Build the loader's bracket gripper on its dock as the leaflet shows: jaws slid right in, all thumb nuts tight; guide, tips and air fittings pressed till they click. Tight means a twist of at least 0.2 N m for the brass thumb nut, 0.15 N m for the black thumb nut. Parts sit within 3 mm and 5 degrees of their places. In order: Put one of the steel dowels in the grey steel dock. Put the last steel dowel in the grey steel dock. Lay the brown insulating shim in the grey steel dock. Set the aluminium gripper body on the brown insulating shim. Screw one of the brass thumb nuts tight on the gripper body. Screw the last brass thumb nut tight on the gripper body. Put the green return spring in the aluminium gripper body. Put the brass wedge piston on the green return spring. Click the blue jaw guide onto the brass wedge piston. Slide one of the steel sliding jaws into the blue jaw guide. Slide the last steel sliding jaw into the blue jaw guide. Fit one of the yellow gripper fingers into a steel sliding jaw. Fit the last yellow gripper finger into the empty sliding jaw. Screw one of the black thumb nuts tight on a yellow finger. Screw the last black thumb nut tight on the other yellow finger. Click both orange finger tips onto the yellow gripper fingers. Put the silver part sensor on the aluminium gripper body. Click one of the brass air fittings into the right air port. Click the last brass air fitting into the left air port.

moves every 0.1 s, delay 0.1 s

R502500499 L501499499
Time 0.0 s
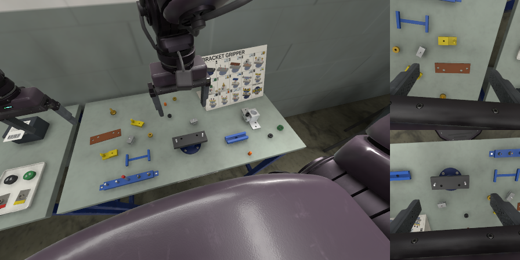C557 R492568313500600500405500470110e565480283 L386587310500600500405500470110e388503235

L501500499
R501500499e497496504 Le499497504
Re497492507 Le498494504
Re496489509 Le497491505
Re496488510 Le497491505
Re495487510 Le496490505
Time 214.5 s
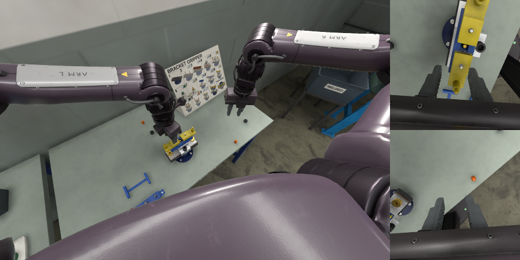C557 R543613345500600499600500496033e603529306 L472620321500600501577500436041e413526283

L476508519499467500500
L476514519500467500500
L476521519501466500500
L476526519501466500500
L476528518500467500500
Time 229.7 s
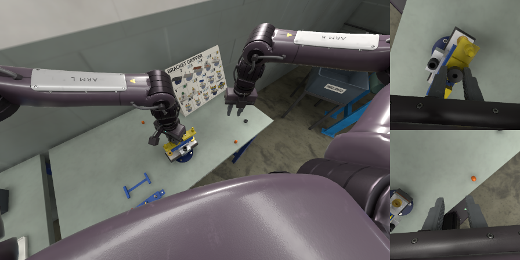C557 R543613345500600499600500496033e603529305 L477626317500600500423500564024e417526285

L500499498500554500500e507486498
L500499498500555500500
L500499498500555500500e509485498
L500499498500554500500
L500499498500554500500
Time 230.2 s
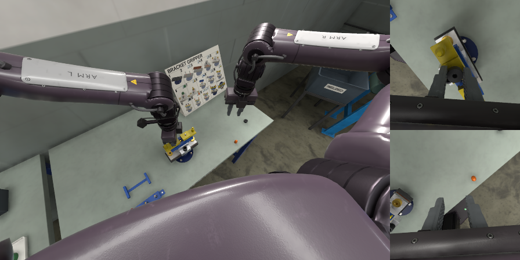C557 R543613345500600499600500496033e603529305 L477626317500600501516499599024e421518284

L500499498500555500500e511487497
L500499498500555500500
L500499498500554500500e512485496
L500499497500554500500
L500499497500554500500
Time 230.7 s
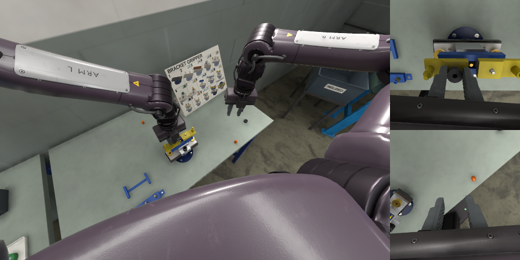C557 R543613345500600499600500496033e603529305 L477626317500600500594500535024e427510281

L500499497500554499500e514487495
L499499497500554499500
L499499497500554500500e510494498
L499499498500555500500e504500501
L499499498500555500500e503501501
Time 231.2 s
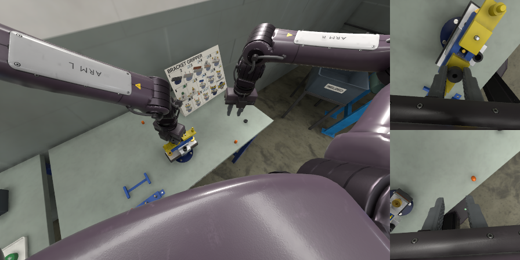C557 R543613345500600499600500496033e603529305 L477626317501600500578500437024e432505279

L499499498500554500500e502502502
L499499498500554500500e501503502
L500499498500554500500e502502501
L500499498500554500500e502502502
L500499498500554500500e504500501
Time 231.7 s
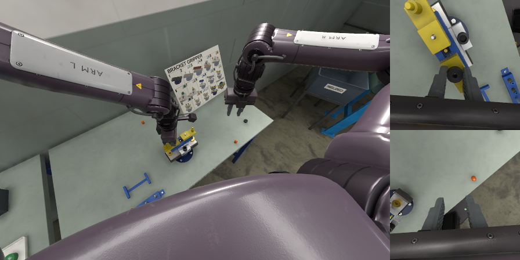C557 R543613345500600499600500496033e603529305 L477626317500600500485500401024e433504279

L500499499500542500500e503500501
L500499499500520500500
hold
hold
L499499498500500499510
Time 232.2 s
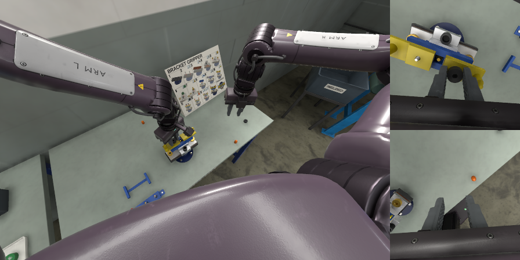C557 R543613345500600499600500496033e603529305 L477626317500600500440500420024e434504279

L499499498500500499506
L500499498500500500500
hold
hold
hold
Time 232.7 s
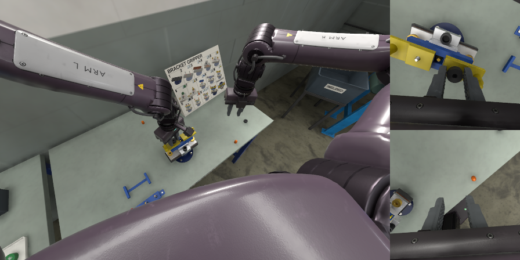C557 R543613345500600499600500496033e603529305 L477626317500600500440500420030e434504279

L498499499500496500500
L498499499500477500500
L499500499500456499500
L500500499500447499500
L500499499500446500500
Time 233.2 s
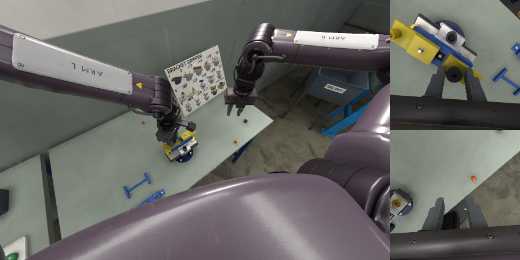C557 R543613345500600499600500496033e603529306 L477626317501600499492500400030e428509281

L499499498500446500500
L500500498500446500500e490514505
L499500498500446500500
L499499499500446500500
L499499499500446500500
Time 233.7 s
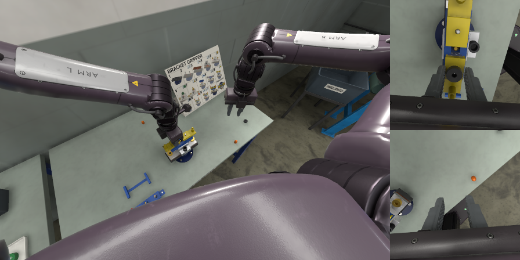C557 R543613345500600499600500496033e603529306 L477626317501600500575499434030e421517283

L500500499500446500500
L500500499500445500500e493513503
L500499498500446500500
L499499498500446500500
L499500498500446500500
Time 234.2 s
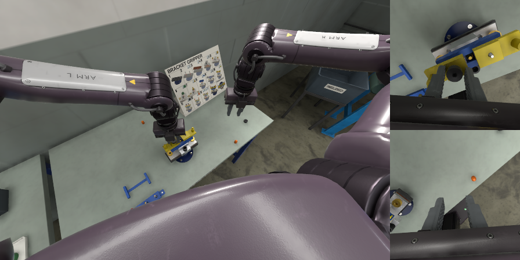C557 R543613345500600499600500496033e603529305 L477626317501600501591499542030e416525285

L499500499500446500500e497513503
L499499499500445500500
L500499499500445499500e500504501
L500500498500446499500e502502501
L500499499500446500500e503498501
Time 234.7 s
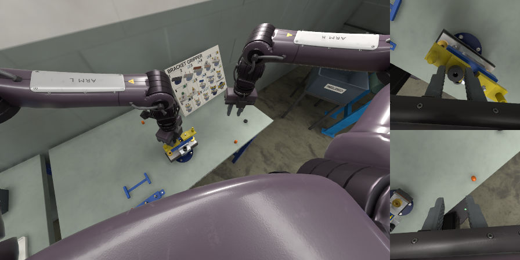C557 R543613345500600499600500496033e603529305 L477626317500600501509499600030e415529285

L499499499500446500500e502500501
L499499499500446500500e502500501
L499500498499446499500e502502501
L499499498500446499500e501499500
L499500498500449500470e503499501
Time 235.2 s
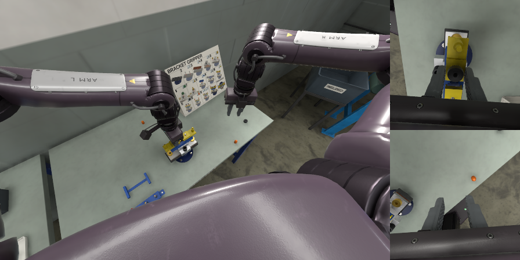C557 R543613345500600499600500496033e603529305 L477626317500600500425500566030e415529286

L499499499500469500500
L499499499500490500500
hold
L500500498
hold
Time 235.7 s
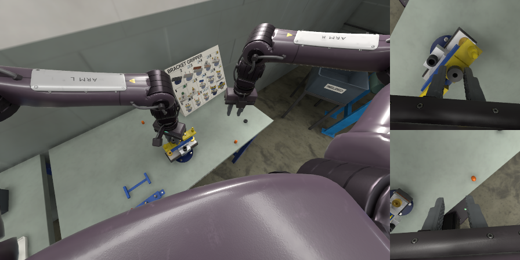C557 R543613345500600499600500496033e603529305 L477626317500600500406500533024e416529286

L500500498500504500500
L500500498500523500500
L500500498500544500500e505489499
L500500498500552500500
L500500498500554500500e508486498
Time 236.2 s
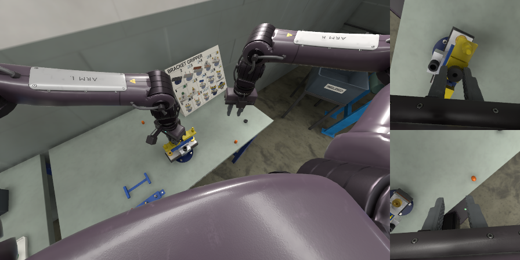C557 R543613345500600499600500496033e603529305 L477626317500600501430499571023e417525285

L500500498500555500500
L500500498500554500500
L500500498500554500500e509486498
L500500498500555500500
L500500498501555500500
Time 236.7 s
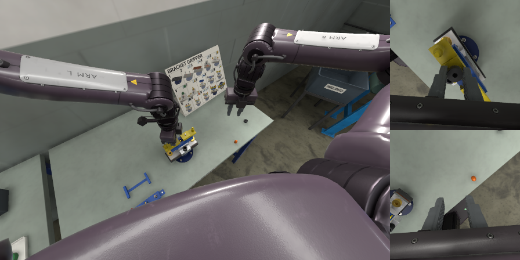C557 R543613345500600499600500496033e603529305 L477626317500600500526499596023e422517283

L500500498501554500500e511486496
L500500498500554500500
L500500498500554500500
L500500498500555500500e514487496
L500500498500555500500
